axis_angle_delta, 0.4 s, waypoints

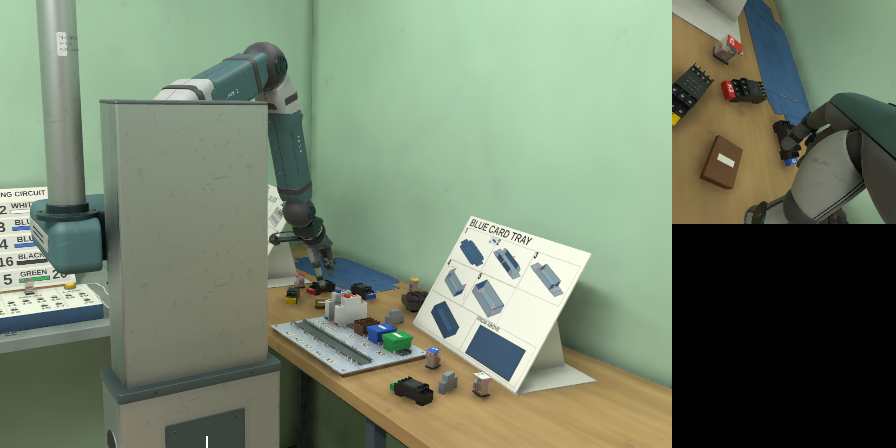R 346 -521 89, -9 -23 -97, 68 -73 11, 44, tips 15 6 125, 15 87 126, 7 44 74. Base. Camera -1122 359 556, 84 -52 -19, -52 -85 2

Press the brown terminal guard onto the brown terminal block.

position: 4.0 1.0 -1.9; rotation: -0.23 0.54 0.81 22.3; gripper: 4.4; thumb: 0.0 0.0 0.0; index: 0.0 0.1 0.0; middle: 0.0 0.0 0.0
